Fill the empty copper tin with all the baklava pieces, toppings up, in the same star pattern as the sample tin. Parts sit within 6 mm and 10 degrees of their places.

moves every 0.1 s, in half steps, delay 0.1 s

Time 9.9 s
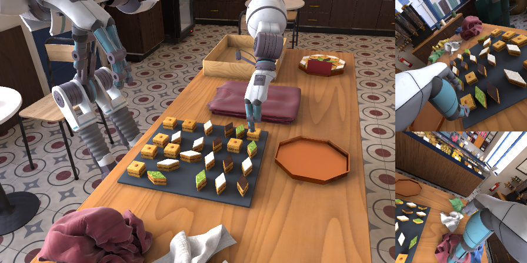C533 R448562407500600500580500439119t521486652i530630654m506630655e311508426 L541645487501600500529500596030t522477653i522407655m509446593e555555618

L497506500
L499504502500502500500
L500500500
hold
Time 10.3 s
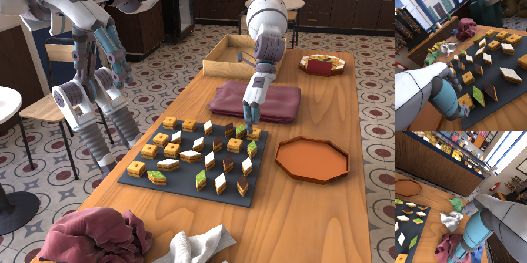C533 R448562407500600500580500439119t521486652i530630654m506630655e311507426 L540647488500600500533500594030t522477653i522407655m509446593e555556617

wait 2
L504506501500498500500
L507514503502496501500
L506522505
L503524502
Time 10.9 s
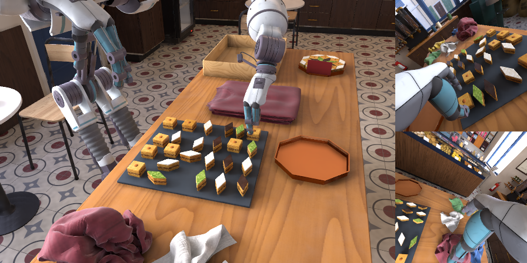C533 R448562407500600500580500439119t521486652i530630654m506630655e311507426 L541648488500600500532500595030t522477653i522407655m509446593e555557617

L500526500
L500526500t500497500i500503500
L500520500t500494500i501506500
L500512500
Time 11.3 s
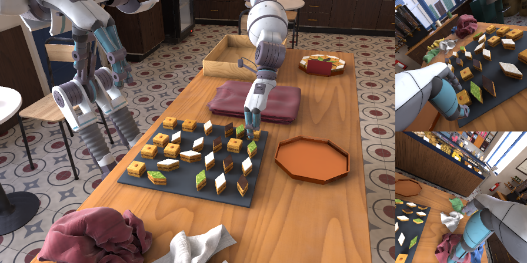C533 R448562407500600500580500439119t521486652i530630654m506630655e311507426 L541653488500600501532499595029t522476653i522408655m509446593e555560616

Lt500496500i501506500
Lt499496500i500506500
Lt500499500i500502500
L500498500t500496499i500505499m500500497
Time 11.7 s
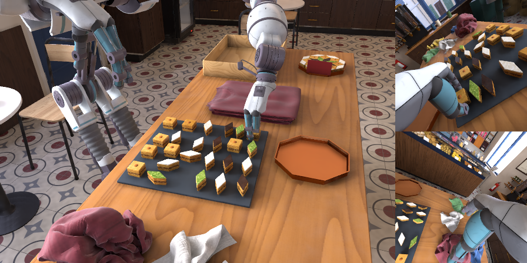C533 R448562407500600500580500439119t521486652i530630654m506630655e311507426 L541655488500600501532500595022t522472653i523413655m509446593e555561616

L502486501t501495499m500501496e502486501
L502470501t501493499i501507499e502478504
L501452498m500500496e501474508
L501446498m500500496e501478508
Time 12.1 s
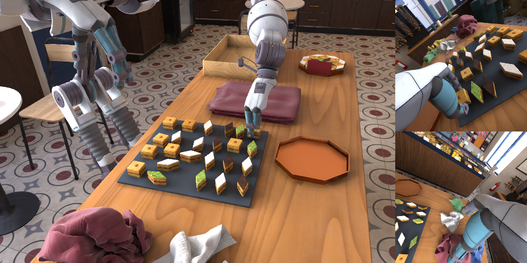C533 R448562407500600500580500439119t521486652i530630654m506630655e311508426 L542651488500600500532500595020t522471653i523414655m509446589e555558617

L519454489m500500496e502484501
L541474481m500500496e502496488
L565488470e501506473
L581494463500502500500m500500497e502512463
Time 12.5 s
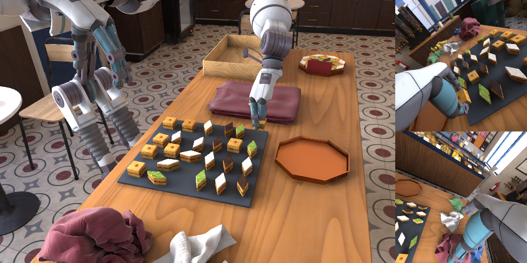C533 R448562407501600500580500439119t521486652i530630654m506630655e311508426 L547643486500600500532500595020t522471653i523414655m509446584e555555617

L589498459m500499497e502520456
L593500457500502500500e501522447
L593502457e499522440
L595502455e497522433
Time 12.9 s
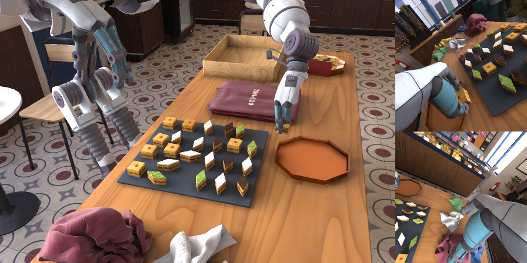C533 R448562407500600500580500439119t521486652i530630654m506630655e311508426 L565642477499600500533500594021t522471653i523414655m509445581e555559608

L595506455500500500500e495524427
L595510458e493524423
L589512459e488524419
L581514463500500497500e485524419
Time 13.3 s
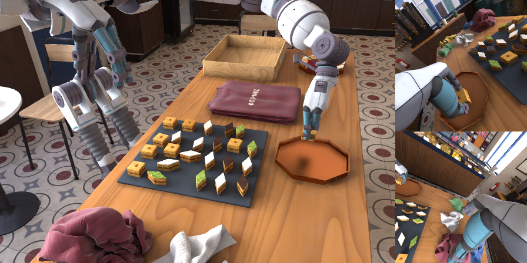C533 R448562407500600500580500439119t521486652i530630654m506630655e311508426 L585643469498600500534500594021t522471653i523414655m509445581e554564593

L561516472e487520430
L541516481
L524508489500500497500
L512504494
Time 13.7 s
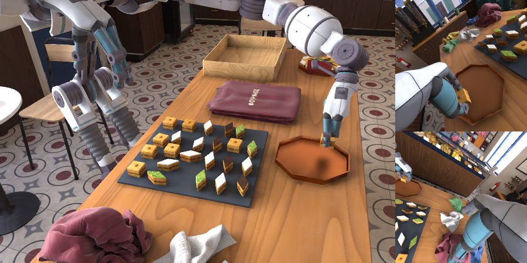C533 R448562407500600500580500439119t521486652i530630654m506630655e311507426 L597646463499600500534501594021t522471653i523414655m509445581e551569579

hold
hold
hold
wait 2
L506500502
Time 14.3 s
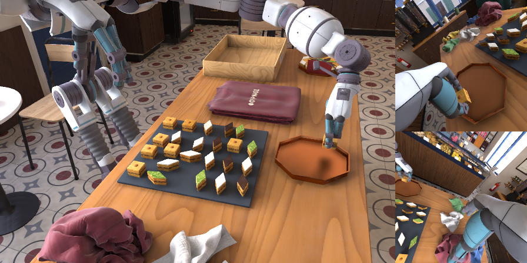C533 R448562407500600500580500439119t521486652i530630654m506630655e311508426 L598646463500600500534500594021t522471653i523414655m509445581e551569577

L512504504501498498500
L510514503
L504524501
L500532500
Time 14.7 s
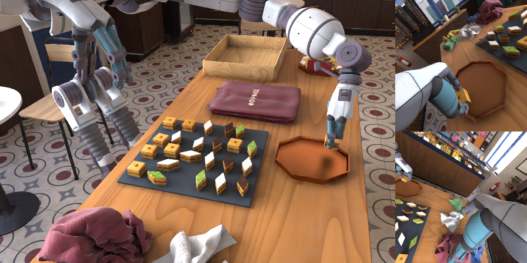C533 R448562407500600500580500439119t521486652i530630654m506630655e311508426 L599648464500600500533500594021t522471653i523414655m509445581e551570577

L500532500t500495499i500505499
L500528500t500498500i500502500
L500522500t500501500i500499500
L500510500500500500500
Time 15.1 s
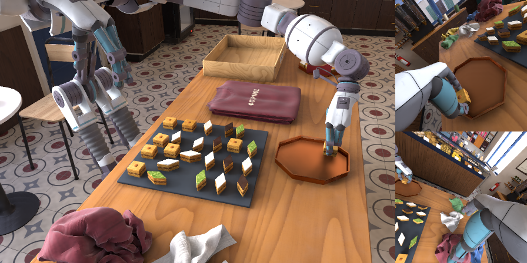C533 R448562407500600500580500439119t521486652i530630654m506630655e311508426 L599654463500600500533500594022t522472653i522414655m509445581e549574575

Lt500501500i500499500
Lt500501500i500499500
Lt500503500i500497500
Lt500505500i499495500m500501504
Lt500503500m500500507
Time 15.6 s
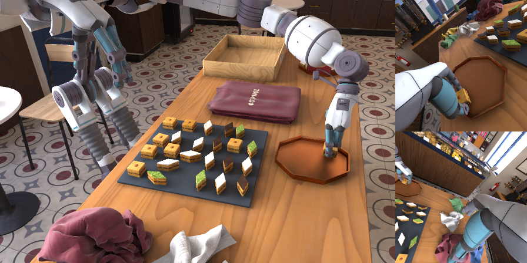C533 R448562407500600500580500439119t521486652i530630654m506630655e311508426 L599655463500600500533500594025t521473653i522412655m509445581e549574575

L500498500t500501500i499498499m500500508
L500494500i500500499m500500507
L500478500t500499500m500501504
L500458500t500499500m500500503e508472509
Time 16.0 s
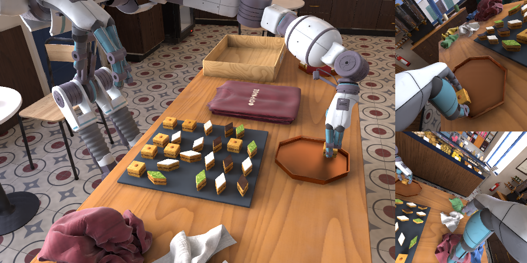C533 R448562407500600500580500439119t521486652i530630654m506630655e311508426 L599654463500600500533500594029t521476653i522408655m509446589e549574575

L488454506500506500500t500501500i500499500m500500502e511468519
L465468515500514500500e512476533
L434484524500522500500e515490545
L417484531499530502500e513490554
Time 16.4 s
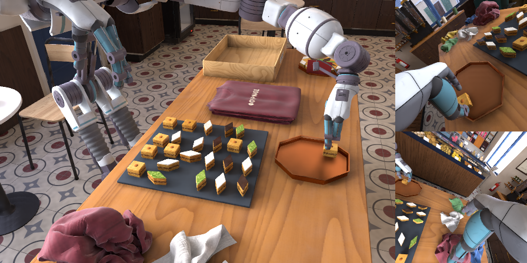C533 R448562407500600500580500439119t521486652i530630654m506630655e311508426 L596647465501600500537499593029t521476653i522408654m509446592e551569579

L404486536500536503500e510490554
L396488540500538503500e510492549
L392492542502536501500e507496549
L391492541502536501500e505496545
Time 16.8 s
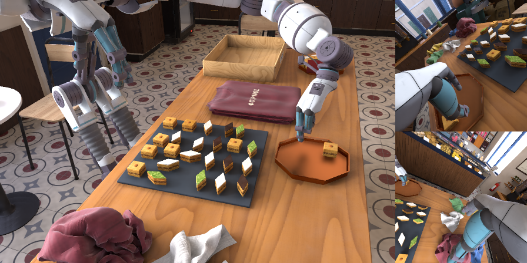C533 R448562407500600500580500439119t521486652i530630654m506630655e311508426 L577645472501600500557499582029t521477653i522407654m509446592e554567590

L391494541500538503500e503498538
L391496541500538503500e502498532
L391494541500536503500e502498527
L388498541500536503500e501500521
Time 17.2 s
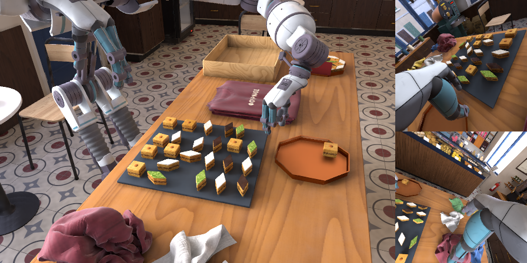C533 R448562407500600500580500439119t521486652i530630654m506630655e311508426 L558644479501600500574499567029t521477653i522407654m509446592e555566599

L389498539500538503500e500500516
L391498541502538501500e500500510
L391500541502536501500e499502504
L389500539502536501500e500502500
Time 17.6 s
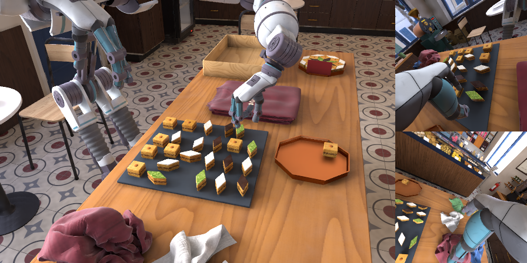C533 R448562407500600500580500439119t521486652i530630654m506630655e311508426 L532643488501600500590499543029t521477653i522407654m509446592e555565603

L389498539500536503500e499504494
L389498539502538501500e500504490
L391498541502538501500e499504482
L389502539502538501500e499506476
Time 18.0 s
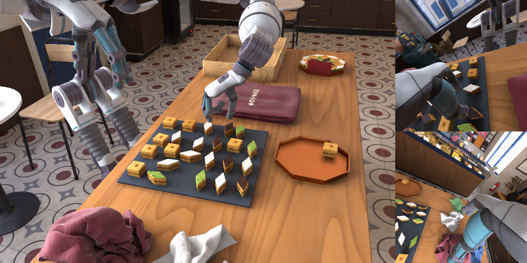C533 R448562407500600500580500439119t521486652i530630654m506630655e311508426 L510643496501600500598499519029t521477653i522407654m509446592e555566603

L389502539500536503500e497508469
L389504539500536503500e496510463
L393508537502536501500e495514458
L400510535502536501500e493514451
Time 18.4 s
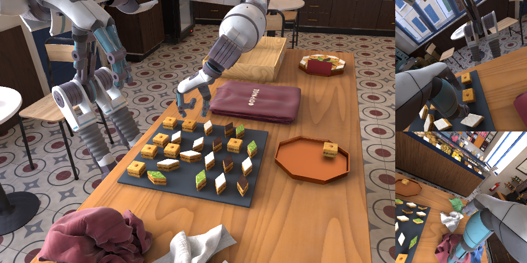C533 R448562407500600500580500439119t521486652i530630654m506630655e311508426 L487644504501600500600499493029t521477653i522407654m509446592e554567598

L418510529502532501500e493512454
L441510522502524501500e494512462
L463506514502516501500e494510475
L481504508e496506486
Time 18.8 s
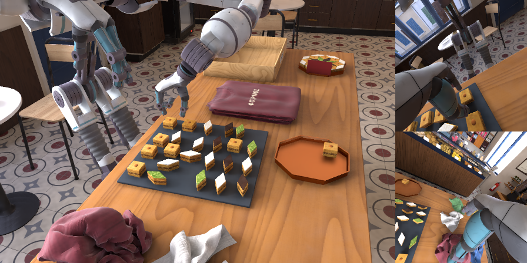C533 R448562407500600500580500439119t521486652i530630654m506630655e311508426 L470646510501600500596499471029t521477653i522407654m509446592e553569588

L492502504499504502500
hold
hold
hold
